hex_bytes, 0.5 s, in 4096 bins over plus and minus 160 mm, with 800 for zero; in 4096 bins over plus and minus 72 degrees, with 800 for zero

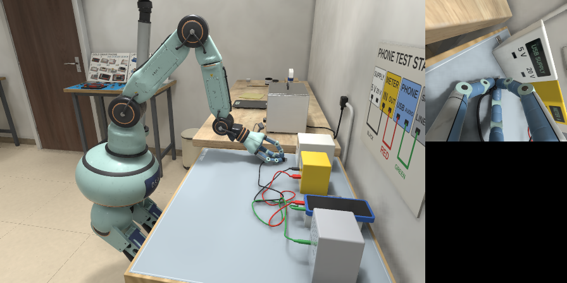R 248 470 978, 85 49 -18, 6 -44 -90, 5, tips 0 -12 147, 7 4 146, -9 7 147. Base. Camera 489, -1 38 93, 100 2 0

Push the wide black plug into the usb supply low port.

8D787F772800800800FFF800800800800800800800800800800800800
